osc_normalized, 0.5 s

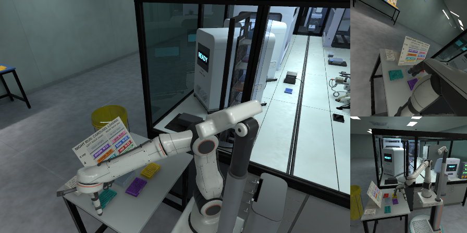R 502 231 274, 0 -1 -100, 73 -69 0, 136, tips 21 -14 176, 34 147 178, 9 147 178, -14 57 94, -30 56 85. Base. Camera -116 588 1094, 43 -73 -53, -87 -50 -1

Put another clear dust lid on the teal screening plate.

[0.000, 0.001, -0.285, 0.000, 0.000, 0.000, -1.00, 0.000, 0.000, 0.000, 0.000, 0.000, 0.000, 0.000, 0.000, 0.000, 0.000, 0.000, 0.000, 0.000, 0.000, 0.000, 0.000, 0.000, 0.000]
